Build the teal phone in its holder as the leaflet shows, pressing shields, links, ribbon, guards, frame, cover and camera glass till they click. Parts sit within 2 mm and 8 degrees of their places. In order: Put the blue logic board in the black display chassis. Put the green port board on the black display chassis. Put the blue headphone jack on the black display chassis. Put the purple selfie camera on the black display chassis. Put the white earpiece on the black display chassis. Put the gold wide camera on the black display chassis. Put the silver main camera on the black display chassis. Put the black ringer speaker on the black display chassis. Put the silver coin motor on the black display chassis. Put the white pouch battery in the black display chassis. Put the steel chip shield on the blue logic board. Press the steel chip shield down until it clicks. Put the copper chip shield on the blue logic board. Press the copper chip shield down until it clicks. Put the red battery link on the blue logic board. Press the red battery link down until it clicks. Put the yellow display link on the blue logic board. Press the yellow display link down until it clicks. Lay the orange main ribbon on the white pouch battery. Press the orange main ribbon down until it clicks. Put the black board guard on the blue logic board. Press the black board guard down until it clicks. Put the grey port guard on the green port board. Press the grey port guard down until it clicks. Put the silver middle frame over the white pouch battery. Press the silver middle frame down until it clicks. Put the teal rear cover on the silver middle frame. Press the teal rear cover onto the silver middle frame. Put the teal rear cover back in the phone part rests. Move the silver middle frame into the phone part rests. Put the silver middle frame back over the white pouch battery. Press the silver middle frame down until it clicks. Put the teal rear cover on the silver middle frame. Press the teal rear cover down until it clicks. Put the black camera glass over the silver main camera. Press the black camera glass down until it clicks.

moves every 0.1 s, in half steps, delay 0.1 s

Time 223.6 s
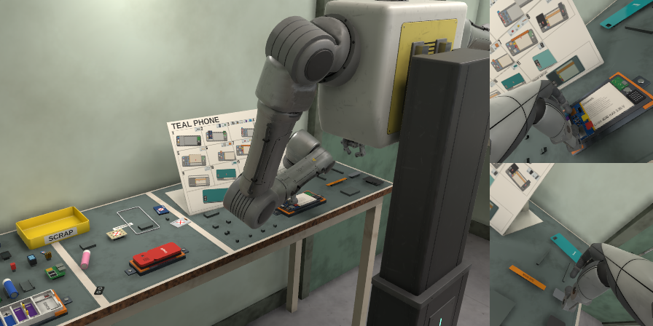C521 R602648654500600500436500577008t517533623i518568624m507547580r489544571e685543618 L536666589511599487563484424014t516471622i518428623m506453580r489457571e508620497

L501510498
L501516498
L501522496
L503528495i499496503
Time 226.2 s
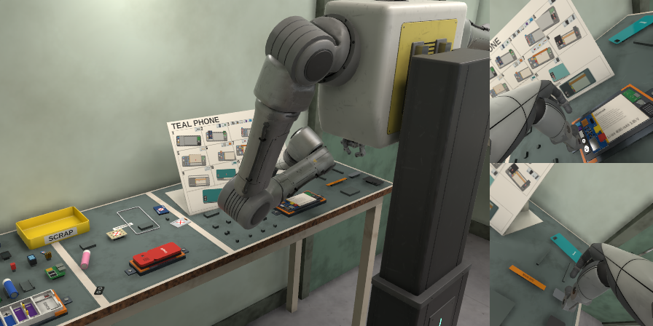C521 R602648654500600500436500577008t517533623i518568624m507547580r489544571e685543618 L532659592500600500564500423014t516471622i518427624m506453580r489457571e504620496

Lt500501501i500499501m500500501
Lt498507507i500490508m500499513
Lt496521512i500476512m499485537
Lt494533510i503466509m499461550
Lt495530504i506473503m501438540
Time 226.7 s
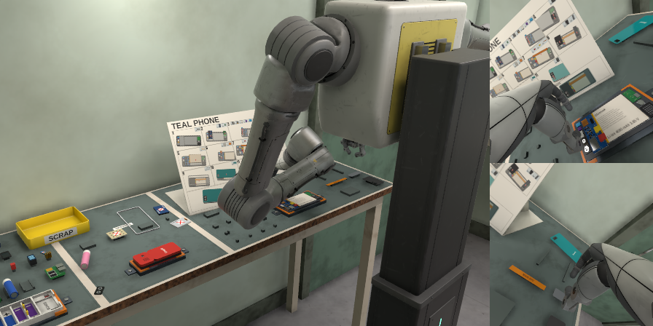C521 R602648654500600500436500577008t517533623i518568624m507547580r489544571e685543618 L532659592500600500564500423052t512490634i518403636m505441617r489457571e504620496

Lt497519499i505488499m501453518
Lt499509498i505495499m501469503
hold
hold
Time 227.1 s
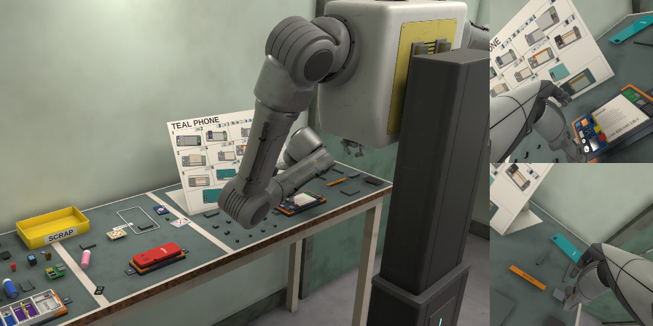C521 R602648654500600500436500577008t517533623i518568624m507547580r489544571e685543618 L532659592500600500564500423104t509510633i525387635m506388635r489457571e505620496

R490508488501502502500 L491486490500504500500t500497500i501502500m500502500
R479520479497504505500 L477476480500512500500t501493501i500506501m500507500e460492487
R467532466496508507500 L454476466502524499500t502490501i500509500m500510500e426484464
R459538460494510508500 L435484453502534499500t502489500i500510500m500511500e403474442
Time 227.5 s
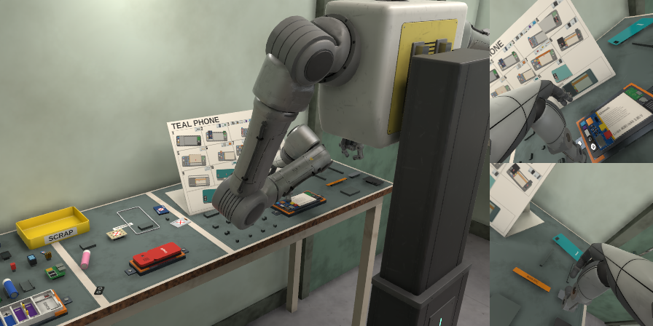C521 R598652651497600498439500579008t517533623i518568624m507547580r489544571e685549617 L528655588500600500557500418093t510503634i525394636m506394635r489457571e497618492

R462534464495508506500 L424490444500540500500t502489500i500510500m500511500
R473522475497506505500 L424492442500542500500t502490500i500510500m500511500
R485512484 L425492446500540500500t501495500i500505500m500505500
R493508490499502502500 L425492446500540500500t501496500i500504500m500505500e398434433
